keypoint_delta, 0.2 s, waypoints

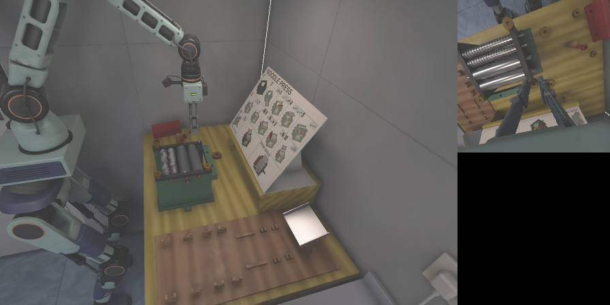R -111 490 774, -1 100 0, -22 0 97, 23. Base. Camera 700, 3 62 79, 100 -4 0

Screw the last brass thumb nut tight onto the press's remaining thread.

R517516490493500511511500489 B500500500
